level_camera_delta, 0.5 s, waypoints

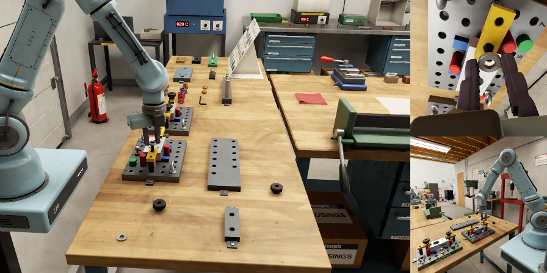R -140 498 959, 0 100 -1, -89 0 -46, 23. Base. Camera 600, 1 45 89, 100 -2 0

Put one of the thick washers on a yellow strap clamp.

R500512500500500500495 B500500500
